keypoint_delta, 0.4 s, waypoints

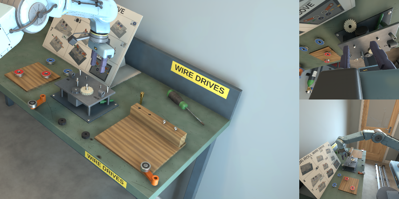R -117 602 1016, -9 99 -10, 65 -2 -76, 47. Base. Camera 707, 8 59 81, 99 -14 0

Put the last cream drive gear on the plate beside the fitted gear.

R505563523488497488492497492
